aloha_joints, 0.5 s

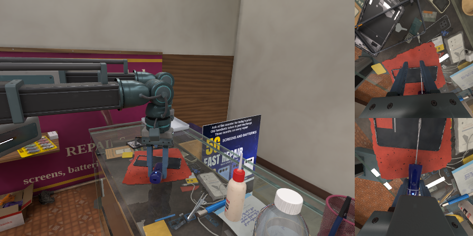R joints -41 121 163 -1 -91 -57, 570 272 38, 0 -3 -100, 99 13 0, 30. L joints 33 81 81 6 -93 -115, 524 455 40, 1 -11 -99, 99 14 0, 31. Torso joints 688. Camera 735 -211 378, -21 93 -31, 97 23 3
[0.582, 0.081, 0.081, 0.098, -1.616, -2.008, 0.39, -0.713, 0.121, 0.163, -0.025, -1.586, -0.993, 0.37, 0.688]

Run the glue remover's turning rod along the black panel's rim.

[0.582, 0.081, 0.081, 0.098, -1.616, -2.008, 0.39, -0.675, 0.102, 0.143, 0.127, -1.496, -1.037, 0.29, 0.688]
